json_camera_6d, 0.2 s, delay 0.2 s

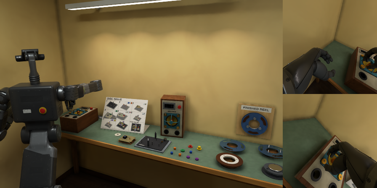R -668 135 2029, 2 96 27, 17 -27 95, 31, tips 15 24 124, 24 70 126, 7 70 125, -10 40 66, -21 39 59. L -874 127 1947, 66 59 47, 42 23 -88, 29, tips 15 -25 124, 24 -68 125, 6 -69 126, -10 -40 66, -21 -39 60. Base. Camera 836, -2 -96 -26
{"right": {"position": [-0.668, 0.135, 2.029], "rotation": [-0.984, -0.032, 0.173, 0.175, -0.268, 0.947], "gripper": 0.031, "thumb": [0.015, 0.024, 0.124], "index": [0.024, 0.070, 0.126], "middle": [0.007, 0.070, 0.125], "ring": [-0.010, 0.040, 0.066], "little": [-0.021, 0.039, 0.059]}, "left": {"position": [-0.874, 0.127, 1.947], "rotation": [0.626, -0.774, 0.097, 0.419, 0.229, -0.879], "gripper": 0.029, "thumb": [0.015, -0.025, 0.124], "index": [0.024, -0.068, 0.125], "middle": [0.006, -0.069, 0.126], "ring": [-0.010, -0.040, 0.066], "little": [-0.021, -0.039, 0.060]}, "base": [0.000, 0.000, 0.000]}

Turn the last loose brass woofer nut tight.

{"right": {"position": [-0.668, 0.121, 2.025], "rotation": [-0.985, -0.030, 0.173, 0.174, -0.267, 0.948], "gripper": 0.031, "thumb": [0.015, 0.023, 0.124], "index": [0.024, 0.070, 0.126], "middle": [0.007, 0.070, 0.125], "ring": [-0.010, 0.040, 0.066], "little": [-0.021, 0.039, 0.059]}, "left": {"position": [-0.874, 0.127, 1.947], "rotation": [0.626, -0.773, 0.097, 0.419, 0.230, -0.878], "gripper": 0.029, "thumb": [0.015, -0.024, 0.124], "index": [0.024, -0.068, 0.125], "middle": [0.006, -0.069, 0.126], "ring": [-0.010, -0.040, 0.066], "little": [-0.021, -0.039, 0.060]}, "base": [0.000, 0.000, 0.000]}
